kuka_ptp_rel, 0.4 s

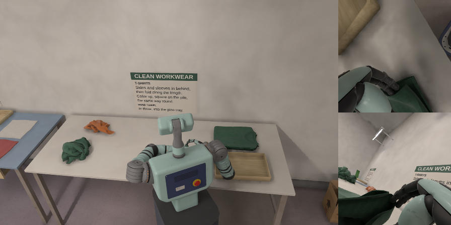R joints 7 23 10 85 123 -64 -49, 487 -266 73, 40 67 -62, 65 27 71, 45, tips 12 11 104, 18 68 106, 3 69 106. L joints 81 -11 -87 81 86 -109 49, 290 -156 71, 36 61 -71, -13 78 61, 45, tips 13 -10 105, 18 -68 105, 4 -68 106. Torso joints 289. Base. Camera -964 363 1449, 79 -26 -55, -35 -93 -6

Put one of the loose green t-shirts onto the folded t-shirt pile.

R: PTP_REL {A1 -0.35, A2 10.37, A3 -5.22, A4 10.20, A5 -13.08, A6 4.11, A7 16.39}
R: GRIP(45.0)
L: PTP_REL {A1 6.60, A2 4.97, A3 -0.19, A4 7.29, A5 0.07, A6 10.89, A7 5.33}
L: GRIP(44.8)
